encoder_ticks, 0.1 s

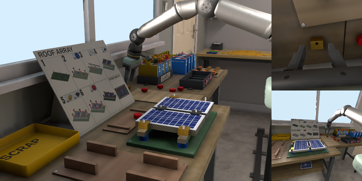R joints 87 63 -11 56 12 49 -3, 10 -738 872, -2 -23 -97, 100 -8 0, 46. Torso joints 532. Base. Camera 1302 -129 1197, -88 -39 -26, -40 92 -1
3039,2760,1922,2687,2182,2606,2013,46,532,0,0,2048

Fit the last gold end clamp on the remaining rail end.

3039,2768,1922,2687,2183,2599,2013,46,532,0,0,2048
